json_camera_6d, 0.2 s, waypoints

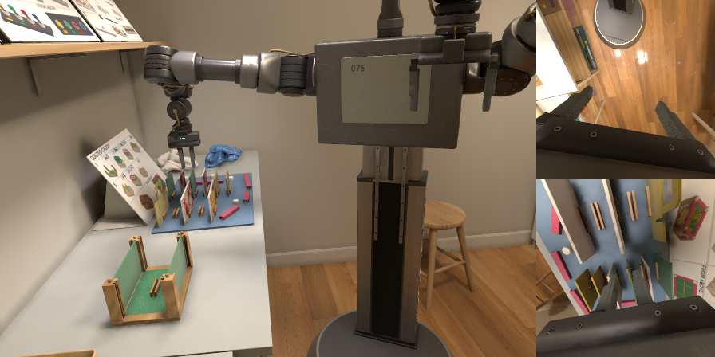R -299 -52 1429, 8 94 34, -100 9 -2, 26. L 332 -137 703, 7 94 34, 91 8 -41, 110. Base. Camera 576, -8 -94 -34
{"right": {"position": [-0.299, -0.052, 1.429], "rotation": [0.049, 0.337, -0.940, -0.996, 0.090, -0.020], "gripper": 0.026}, "left": {"position": [0.332, -0.137, 0.703], "rotation": [0.411, -0.342, 0.845, 0.908, 0.078, -0.411], "gripper": 0.110}, "base": [0.000, 0.000, 0.000]}

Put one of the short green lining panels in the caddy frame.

{"right": {"position": [-0.304, -0.063, 1.478], "rotation": [0.049, 0.339, -0.940, -0.996, 0.085, -0.021], "gripper": 0.026}, "left": {"position": [0.332, -0.137, 0.703], "rotation": [0.411, -0.342, 0.845, 0.908, 0.078, -0.411], "gripper": 0.110}, "base": [0.000, 0.000, -0.001]}
